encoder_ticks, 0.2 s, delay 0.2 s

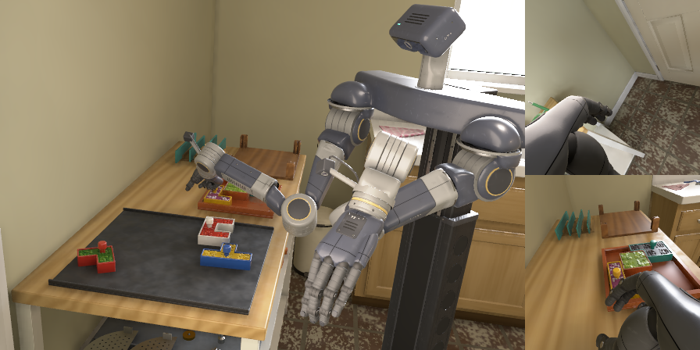R joints -16 49 71 91 -89 -74 110, 367 -568 119, 26 -58 -77, -92 -39 -1, 38, tips 15 20 124, 24 73 125, 7 74 125, -10 40 66, -21 39 60. L joints -18 71 40 87 -41 -101 -23, 582 297 280, 0 0 -100, -96 -28 0, 96, tips 15 12 123, 21 -106 124, 4 -106 125, -13 -107 122, -28 -104 102. Torso joints 622. Base. Camera 1085 788 721, -55 -76 -34, -82 56 7
1871,2606,2851,3080,1036,1208,3294,38,15,20,124,24,73,125,7,74,125,-10,40,66,-21,39,60,1848,2856,2509,3043,1582,894,1792,96,15,12,123,21,-106,124,4,-106,125,-13,-107,122,-28,-104,102,622,0,0,2048

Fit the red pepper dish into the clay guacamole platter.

1852,2650,2795,2952,1005,1212,3342,39,15,20,124,24,73,125,7,74,125,-10,40,66,-21,39,59,1849,2858,2508,3042,1582,893,1791,96,15,12,123,21,-106,124,4,-106,125,-13,-107,122,-28,-104,102,621,0,0,2048
